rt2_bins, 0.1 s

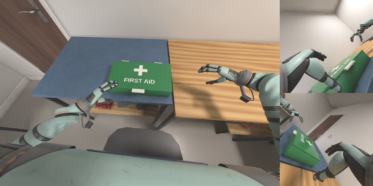R 448 -280 967, 29 54 -79, 39 69 61, 69, tips 12 -1 104, 18 80 106, 4 80 105. L 329 162 947, 52 -59 -61, -55 32 -77, 81, tips 12 10 103, 18 -88 105, 4 -89 106. Base. Head 6 54. Camera 130 7 1343, 47 6 -88, 10 -99 -1

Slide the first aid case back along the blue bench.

0 126 126 132 126 129 122 14 128 127 128 128 129 128 128 129 128 128 128 128 128 128 128 0 128 128 128 128 128 128 128 128 128 128 128 128 128 128
